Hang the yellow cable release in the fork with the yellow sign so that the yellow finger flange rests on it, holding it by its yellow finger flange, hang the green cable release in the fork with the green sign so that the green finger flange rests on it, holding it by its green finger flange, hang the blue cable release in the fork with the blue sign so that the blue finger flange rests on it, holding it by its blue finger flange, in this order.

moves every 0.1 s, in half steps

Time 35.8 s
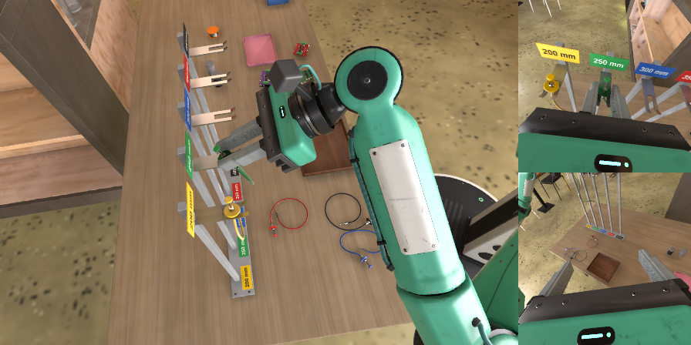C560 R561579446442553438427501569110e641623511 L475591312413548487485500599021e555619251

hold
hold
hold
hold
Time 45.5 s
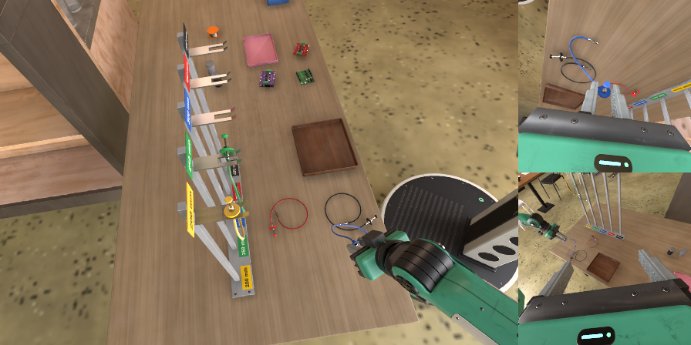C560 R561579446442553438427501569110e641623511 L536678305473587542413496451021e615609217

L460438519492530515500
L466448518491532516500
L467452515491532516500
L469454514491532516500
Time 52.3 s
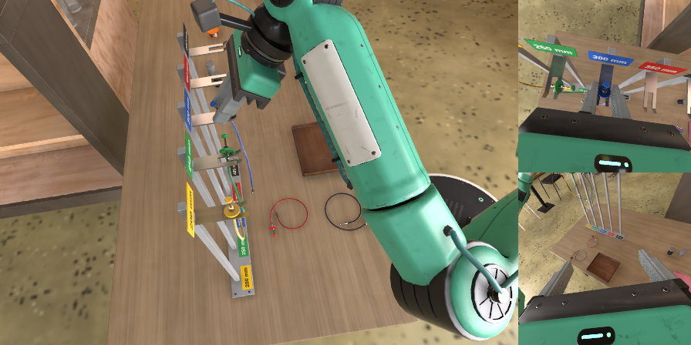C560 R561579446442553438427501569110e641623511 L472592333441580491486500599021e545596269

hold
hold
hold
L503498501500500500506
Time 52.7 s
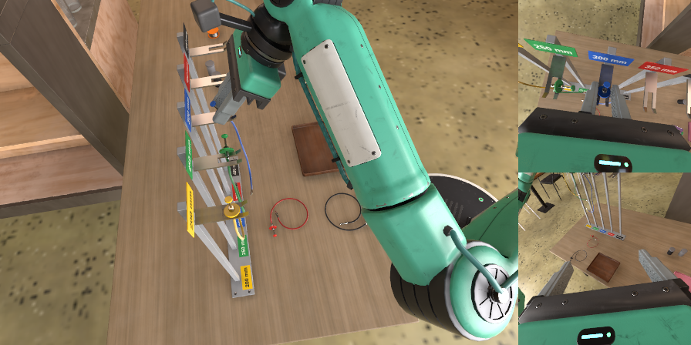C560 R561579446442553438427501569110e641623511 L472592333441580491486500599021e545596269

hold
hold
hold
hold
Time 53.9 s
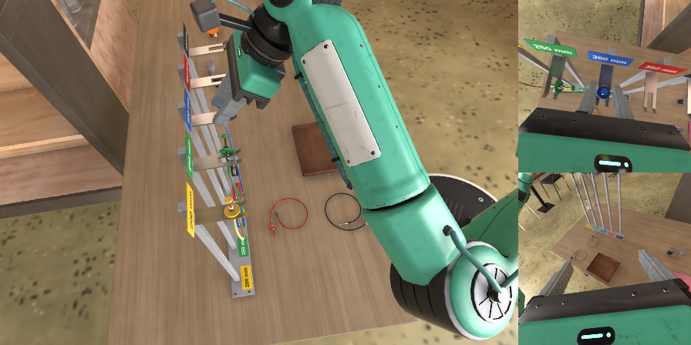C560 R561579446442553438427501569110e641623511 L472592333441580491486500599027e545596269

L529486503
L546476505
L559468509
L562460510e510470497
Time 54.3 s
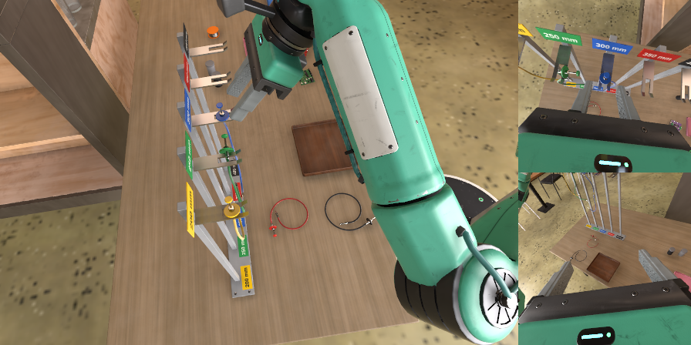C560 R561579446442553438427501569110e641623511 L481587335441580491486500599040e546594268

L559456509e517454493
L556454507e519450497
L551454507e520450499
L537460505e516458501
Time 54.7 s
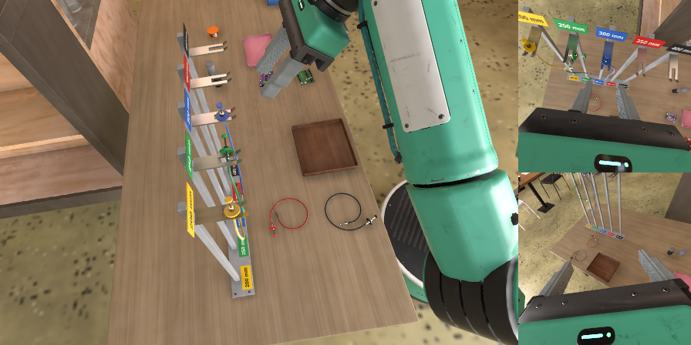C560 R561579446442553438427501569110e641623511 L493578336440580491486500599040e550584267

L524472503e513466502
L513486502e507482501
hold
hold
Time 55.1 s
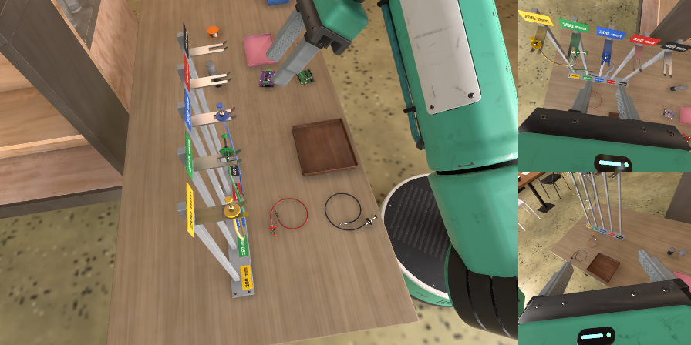C560 R561579447442553438427501569110e641623511 L496574337441580491486500599040e552579266

hold
hold
R504496500 L504498500
R504490500e499494498 Le498496501
R503484501e499488498 Le499492498
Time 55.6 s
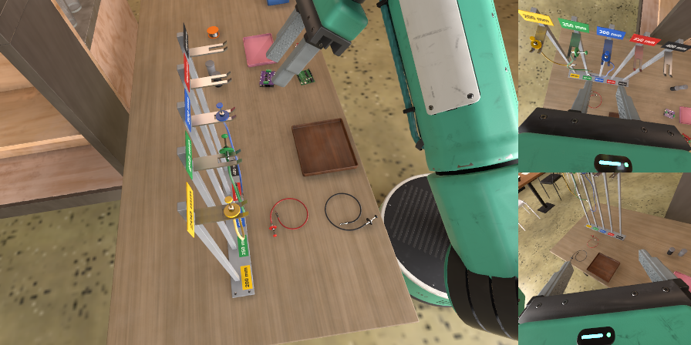C560 R561578447442553438427501569110e641622511 L496574337441580491486500599040e552579266

R503480501e499484498 Le498490496
R504478500e499480498 L504500498e497490495
R504472498e499476498 Le497486495
R502468499e499470498 Le498484492
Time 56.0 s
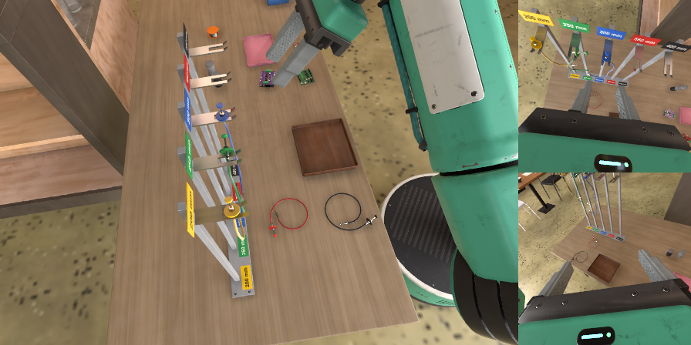C560 R561573446442553438427501569110e641617511 L495574337441580491486500599040e552576264

R503464501e500466500 Le498482492
R503462501e500464500 Le498480492
R504458500e499464498 L504500500e498478492
R504458500e499462498 Le500476491
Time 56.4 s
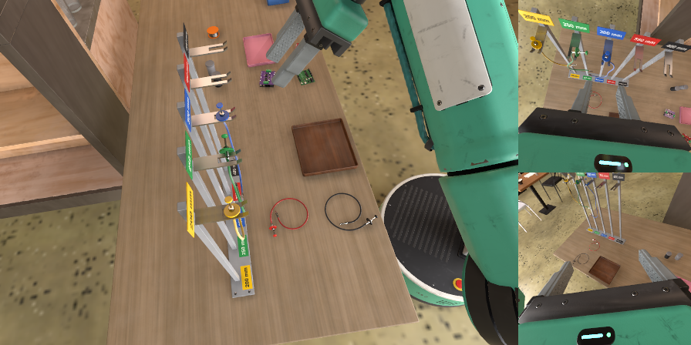C560 R561565446442553438427501569110e641609511 L496575337441580491486500599040e552572262

R503458501e499460498 Le500476491
R503456501e499460498 Le499476494
R504456500e499460498 Le499476494
R504458500e499460498 L504498500e499476494
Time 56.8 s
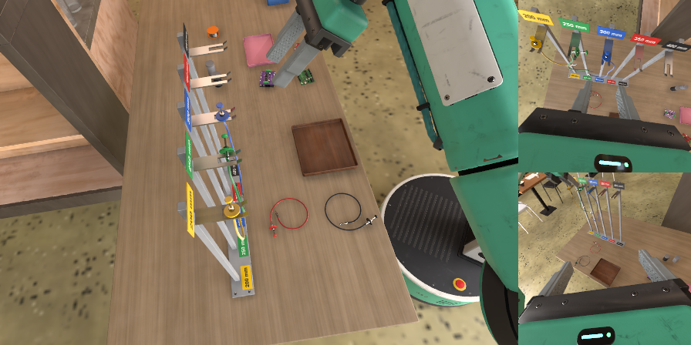C560 R561555446442553438427501569110e641599511 L495575337440580491486500599040e553566259

R503460501e499462498 Le499474494
R503462501e499466498 Le500476496
R504464500e499468498 Le501478497
R504468500e499472498 L504496500e499482498
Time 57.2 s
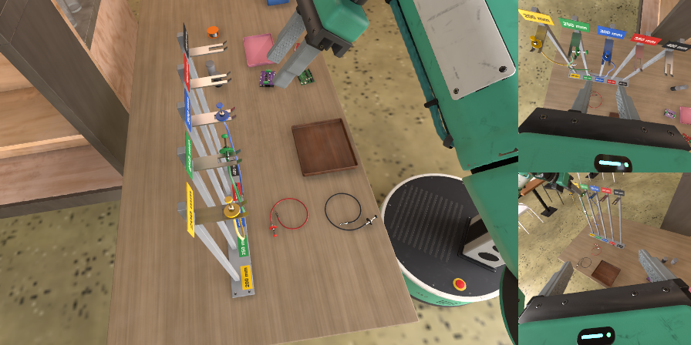C560 R561547446442553438427501569110e641591511 L496575337440580491486500599040e553561257

R503472501e499476498 Le497484499
R503478501e500478500
R504482500e499486498 Le498488501
R504486500e500492500
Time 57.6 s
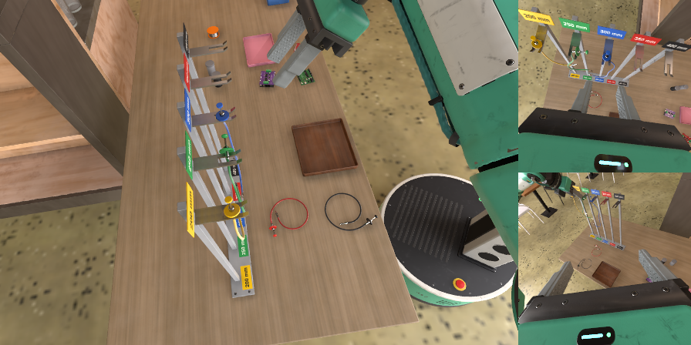C560 R561542446442553438427501569110e642586511 L496574337440580491486500599040e553558256

Re500496500
hold
hold
L503496501502500499497
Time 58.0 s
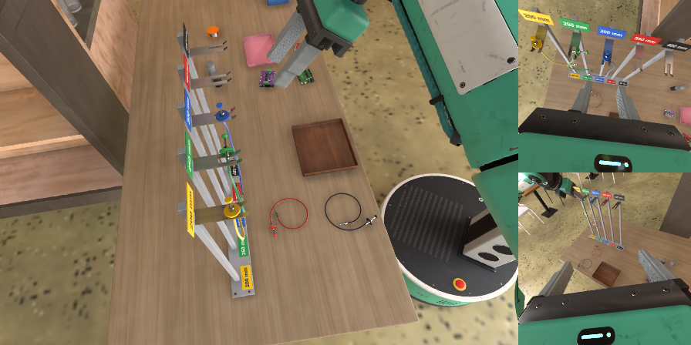C560 R561542446442553438427501569110e642586511 L496574337441580491486500599040e554558256

L502496495501496497500
L499498489501490497497
L498498488503482496500
L497498486503474494497
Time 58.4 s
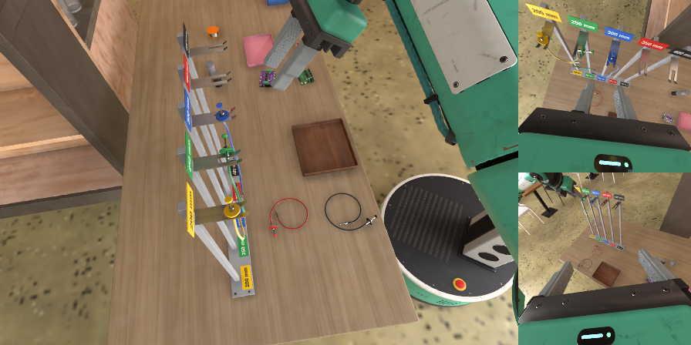C560 R561542446442553438427501569110e642585511 L495575334444582487475499597031e553558257

L496498488504470491500
L495500491502468492500
L494502489503466494500
L493502488502466495500e488486524
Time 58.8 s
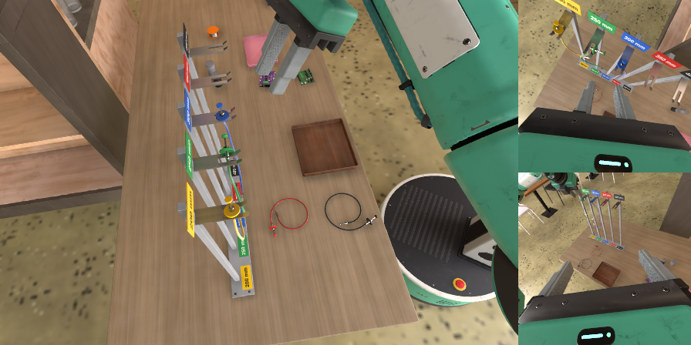C560 R561542446442553438427501569110e642585511 L493575332454586477452498588031e550556261

L493500488502464495500e491476525
L494500489500466496497e492472527
L493502488498466496500e493470526
L493502490498466496500e493472526
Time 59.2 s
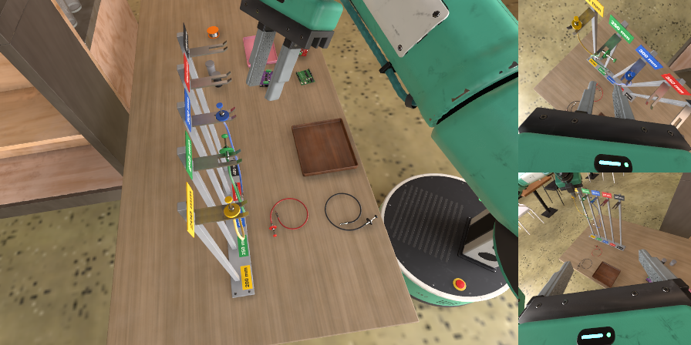C560 R561541446442553438427501569110e642585511 L490576329465587465430500571028e549551266

L492502489499466498500e493472529
R503498501 L492504489497466499500e494472528
L492502489497466499500e495470532
L490504490496466500500e494470535
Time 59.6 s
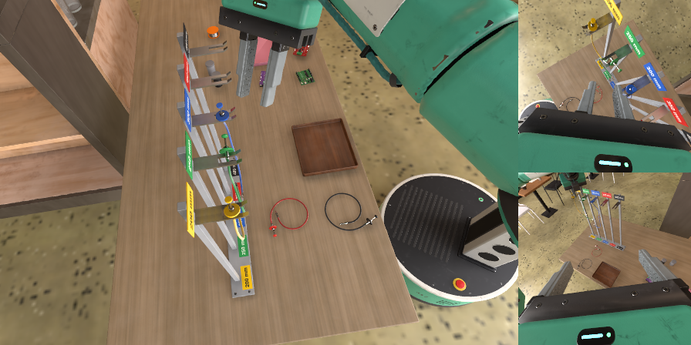C560 R561541446442553438427501569110e642585511 L488578326477587456414502550028e549544271

L490504490496466500500e494472535
L492504489494466501500e493474538
L492504489492466502500e488484541
L491506491492466502500e485492540
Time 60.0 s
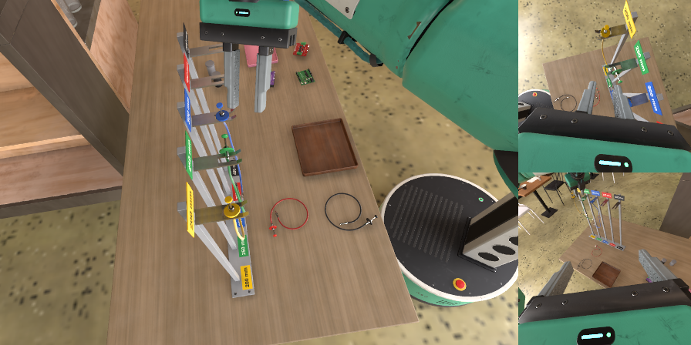C560 R561541446442553438427501569110e642585511 L485579324489584447403504525028e547539278

L491508491492466502500e489488542
L491508491490468503500e490482546
L491506491488468504500e492480549
L488508490489468506500e490484550
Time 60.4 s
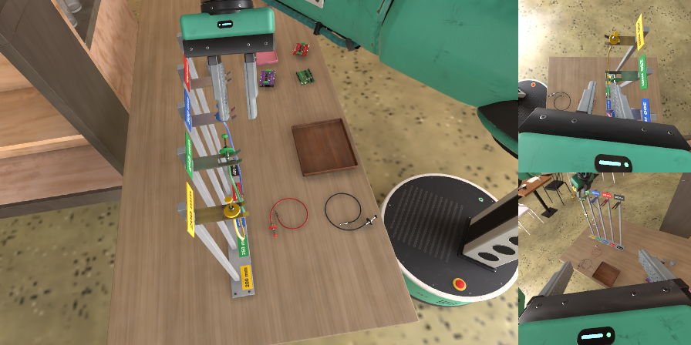C560 R561541446442553438427501569110e642585511 L482581322502580440400502500028e546535286

L482514487489472506500e486498546
L476520485491478505500
L478522489
L486520494498498501500
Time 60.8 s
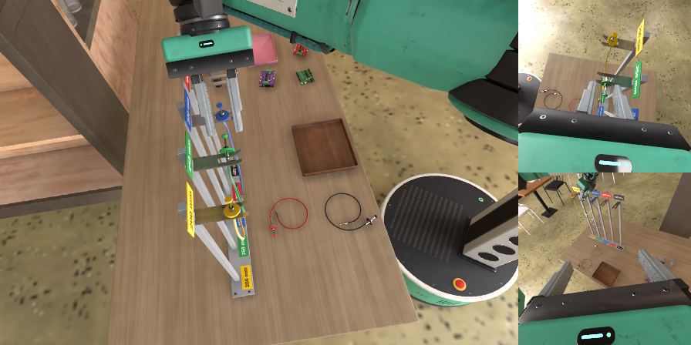C560 R560542447442553438427501569110e642585511 L477586320509577437401500486028e543536293

L496508497e490518510
L502500499e492514506
L504498500500500500500e496506509
L504496500
L504498498
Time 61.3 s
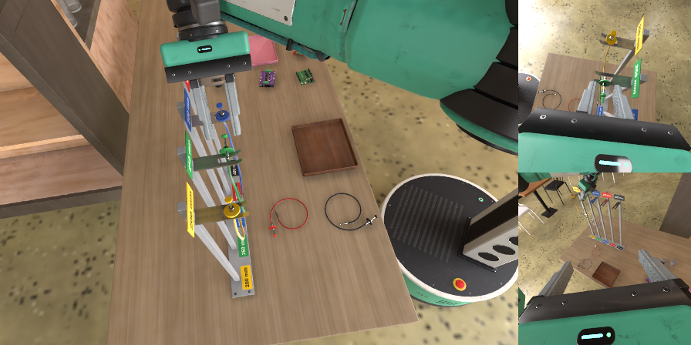C560 R561541446442553438427501569110e642585511 L476587319509577437401500486028e542538293

L503506496
L504514491
L505516488
L503514489
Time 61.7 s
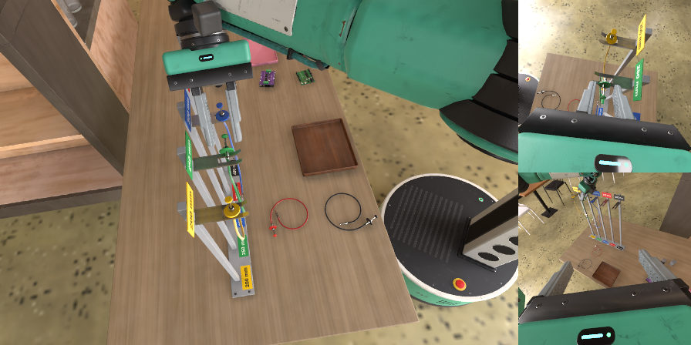C560 R561541447442553438427501569110e642585511 L476590318509577436401500486028e542540291

L502512492
L503508494
L503502496
L501500497
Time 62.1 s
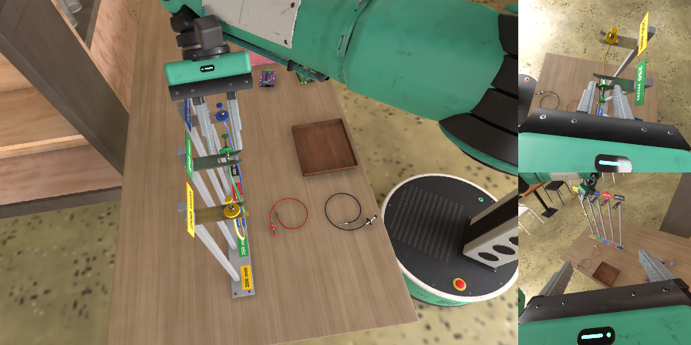C560 R561541446442553438427501569110e642585511 L476592316509577437401500486028e542541290

L499500498
L498502496
hold
hold
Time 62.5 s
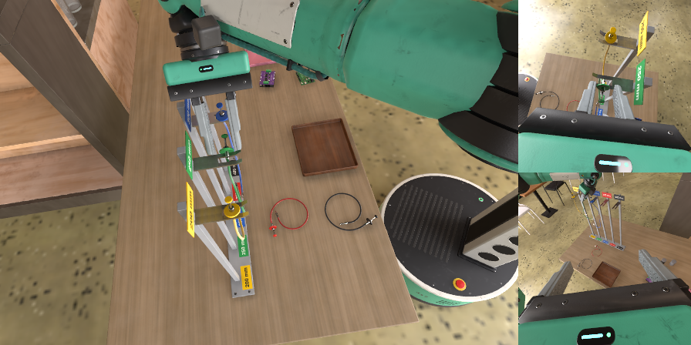C560 R561541447442553438427501569110e642585511 L476592316509577436401500486029e542541291

L501502497501500502497
hold
L501500497500500500497
hold
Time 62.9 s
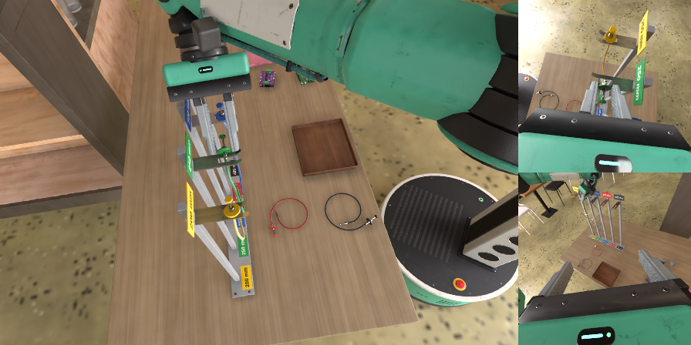C560 R561541447442553438427501569110e642585511 L476592316509577437401500486023e542541291

L504498498500500500497
L504498498
hold
hold
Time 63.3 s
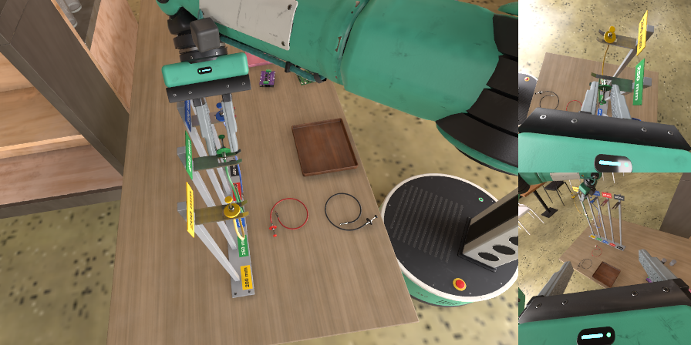C560 R561541447442553438427501569110e642585511 L475593316509577437401500486021e542541291

hold
L504496498
L503492501
L503488501
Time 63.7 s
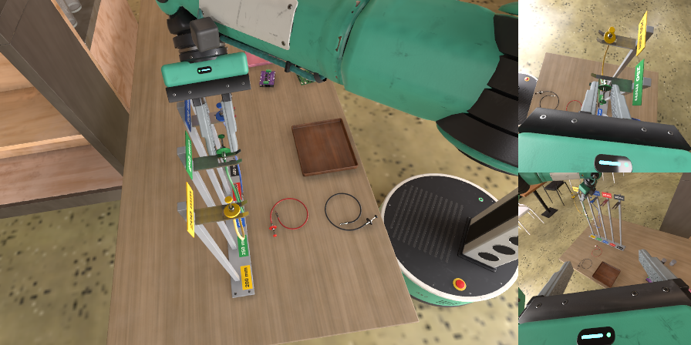C560 R561541446442553438427501569110e642585511 L475592316509577437401500486021e542541291

L504484503503502501500
L504486503511508494500
L504490500517516489500
L504494498519522485500
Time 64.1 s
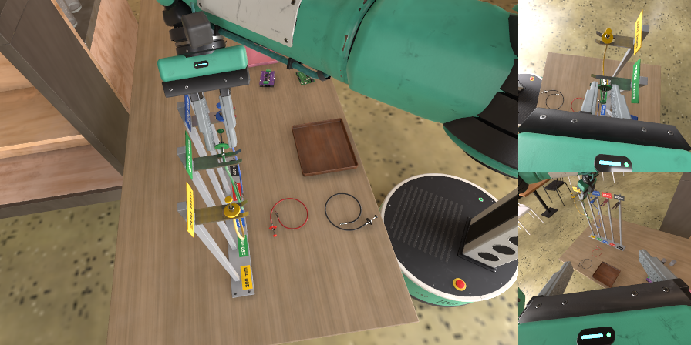C560 R561541447442553438427501569110e642585511 L475590316509581442400505493021e543540288

L504496500519524485500
L504496500518524486500
L506496499517526484500
L507496501518526486500
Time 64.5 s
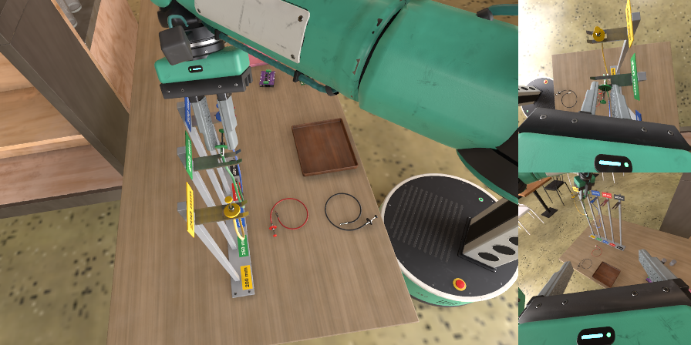C560 R561541446442553438427501569110e642585511 L476590316508587452402517513021e544541283

L506496499517526489500
L505496497517528489500
L506496499516528487500
L506496499515526490500
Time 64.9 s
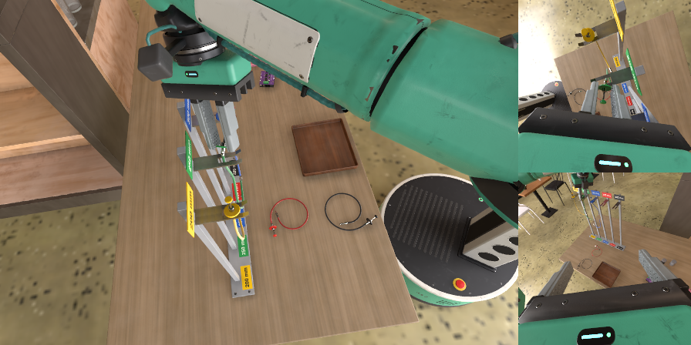C560 R561541446442553438427501569110e642585511 L476589316508592462410523536021e545543278

L504496500516528492500
L504496498516528492500e503502489
L505498497516528492500
L506496499516530492500
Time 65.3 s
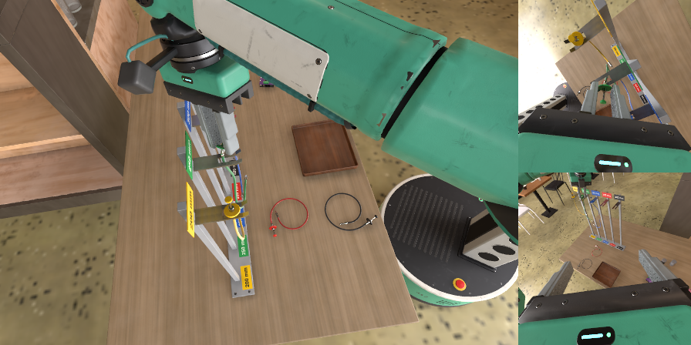C560 R561541446442553438427501569110e642585511 L477589315507596472421523558021e547544274

L504498498517530493500
L504498498518528495500
L505498497515528494500
L505496497516530496500
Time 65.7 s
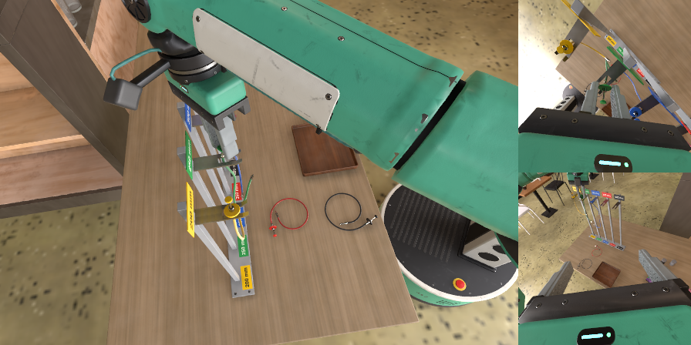C560 R561541446442553438427501569110e642585511 L477589315507598482438518576021e548546270

L504498498517530498500
L505498497515530499500
L505498497515530499500
L504500498515530499500
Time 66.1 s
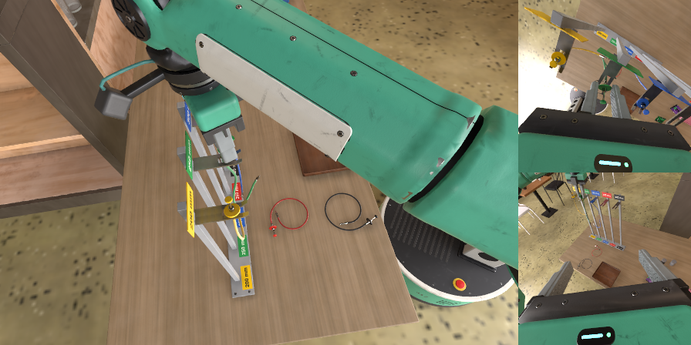C560 R561541446442553438427501569110e642585511 L477589314505600493458508590021e550549265

L504500498513530500500
L504500498511530499500
L504500498509528500500
L504502498504520500500
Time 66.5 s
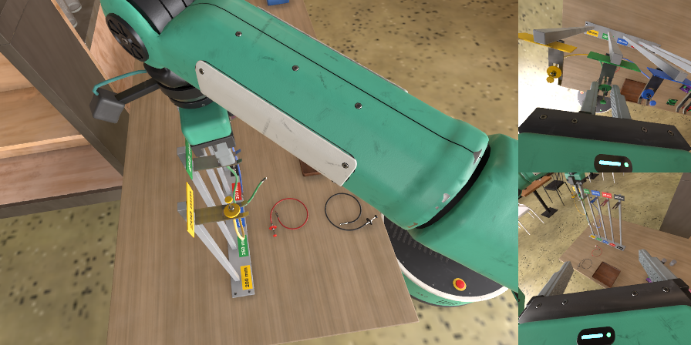C560 R561541446442553438427501569110e642585511 L477590313506600501480500598021e551552262

L504502498503512501500
hold
hold
hold
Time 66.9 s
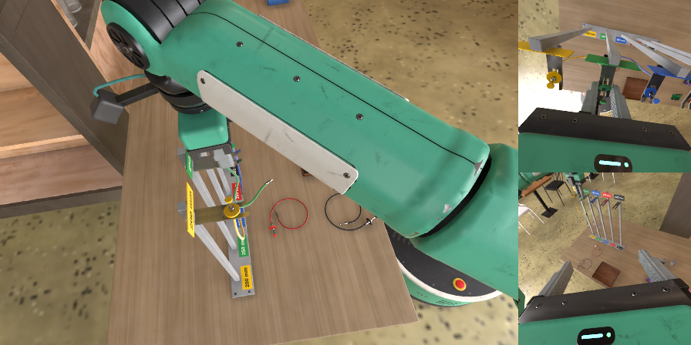C560 R561541446442553438427501569110e642585511 L477591313505600502485499599021e551553262

hold
hold
hold
hold
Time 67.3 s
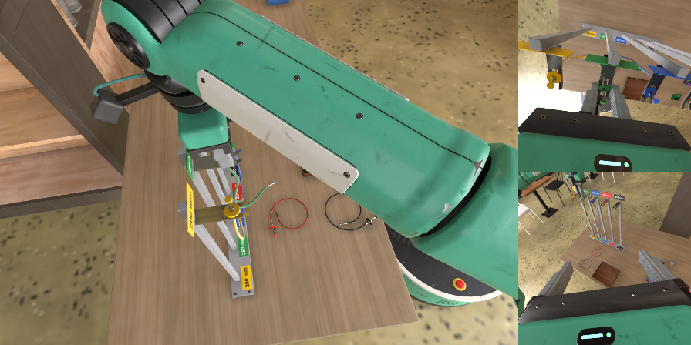C560 R561541446442553438427501569110e642585511 L477591313505600502485499599021e551552262

hold
hold
hold
hold
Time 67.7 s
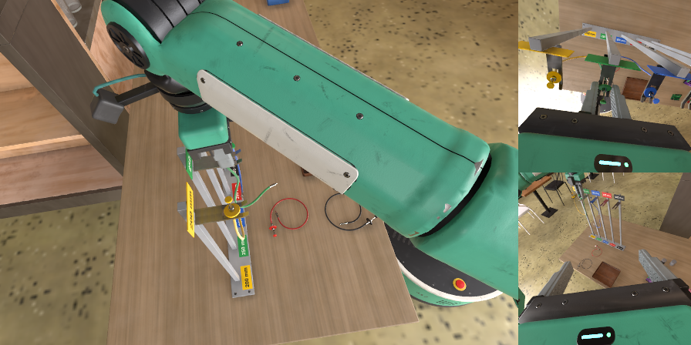C560 R561541446442553438427501569110e642585511 L477591313505600502485499599021e551552262

hold
hold
hold
hold
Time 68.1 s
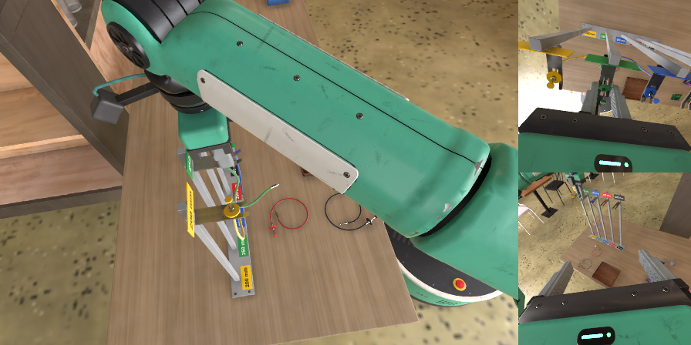C560 R561541446442553438427501569110e642585511 L477591313505600502485499599021e551552262

hold
hold
hold
hold
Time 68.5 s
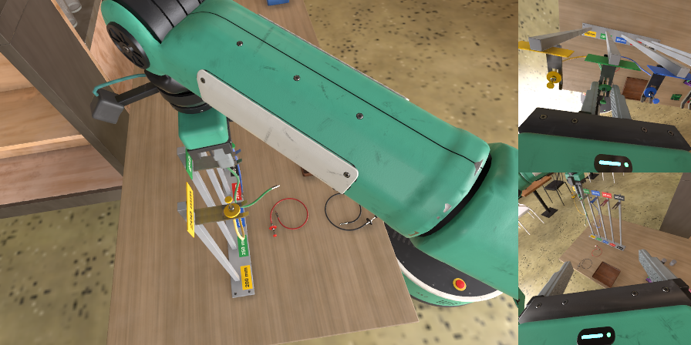C560 R561541446442553438427501569110e642585511 L477591313505600502485499599021e551552262

hold
hold
hold
L504502503e496492509
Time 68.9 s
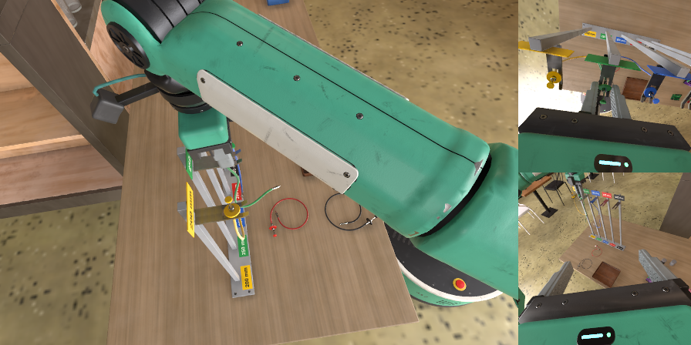C560 R561541446442553438427501569110e642585511 L477591313505600502485499599021e551552262

L504506503
L503504501
L500504500
L500504500
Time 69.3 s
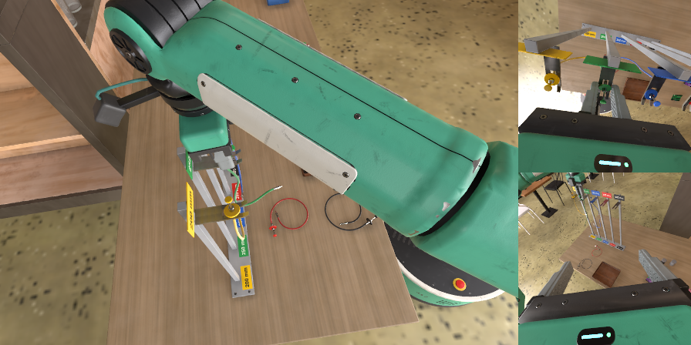C560 R561541446442553438427501569110e642585511 L476592313505600502485499599021e551552262

L500502500
L498500501
L498500501
hold
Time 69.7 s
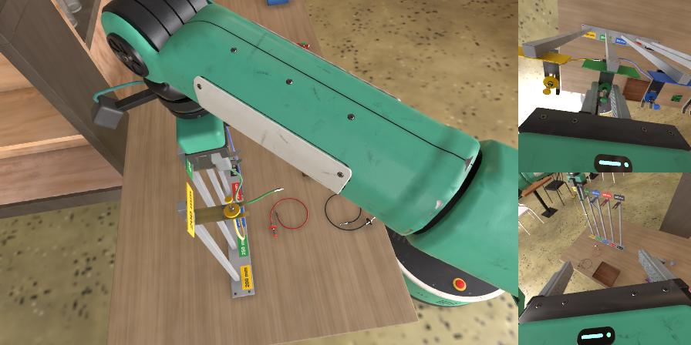C560 R561541446442553438427501569110e642585511 L475593313505600502485499599021e551552262

hold
hold
hold
hold
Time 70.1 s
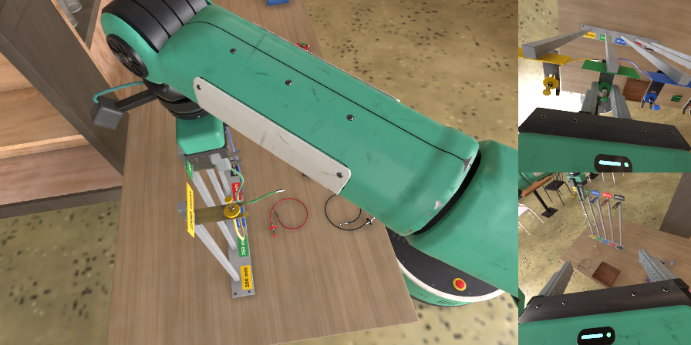C560 R561541446442553438427501569110e642585511 L475593313505600502485499599021e551552262

hold
hold
hold
L502498499
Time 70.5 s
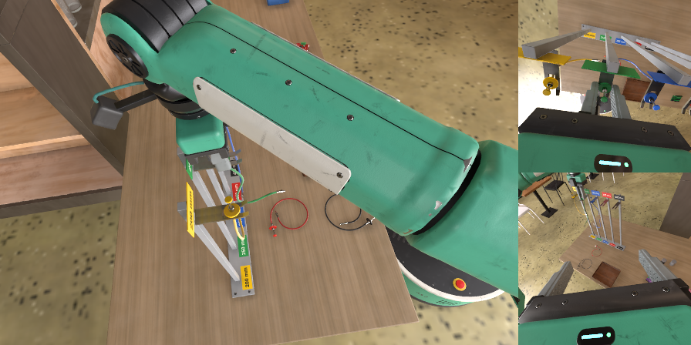C560 R561541446442553438427501569110e642585511 L475593313505600502485499599021e551552262

L500498500
L500496500
L500496500
hold
